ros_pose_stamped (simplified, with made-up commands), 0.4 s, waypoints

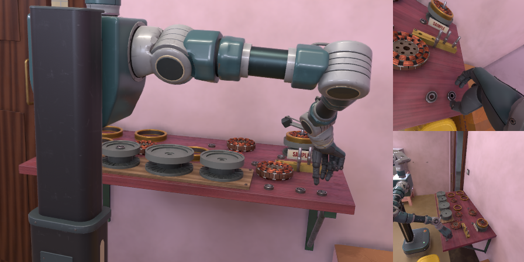R 458 -508 52, 0 0 -100, 90 -45 0, 40, tips 15 19 125, 24 75 125, 7 75 125, -10 40 66, -21 39 60. Base. Camera -814 -447 478, 94 24 -24, 26 -96 4
pose: {position: {x: 0.4584, y: -0.5081, z: 0.0517}, orientation: {x: -0.850, y: -0.527, z: -0.003, w: 0.000}}
gripper: {position: 0.0405}
thumb: {thumb_x: 0.0148, thumb_y: 0.0192, thumb_z: 0.1246}
index: {index_x: 0.0235, index_y: 0.0748, index_z: 0.1252}
middle: {middle_x: 0.0067, middle_y: 0.0746, middle_z: 0.1253}
ring: {ring_x: -0.0099, ring_y: 0.0400, ring_z: 0.0659}
little: {little_x: -0.0212, little_y: 0.0393, little_z: 0.0598}
base: {forward: 0.0000, left: 0.0000, turn_left: 0.000}

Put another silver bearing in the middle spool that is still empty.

pose: {position: {x: 0.4587, y: -0.5160, z: 0.0451}, orientation: {x: -0.853, y: -0.522, z: 0.000, w: -0.002}}
gripper: {position: 0.0404}
thumb: {thumb_x: 0.0150, thumb_y: 0.0192, thumb_z: 0.1247}
index: {index_x: 0.0235, index_y: 0.0745, index_z: 0.1256}
middle: {middle_x: 0.0067, middle_y: 0.0746, middle_z: 0.1256}
ring: {ring_x: -0.0099, ring_y: 0.0393, ring_z: 0.0662}
little: {little_x: -0.0205, little_y: 0.0394, little_z: 0.0594}
base: {forward: 0.0000, left: -0.0001, turn_left: 0.000}
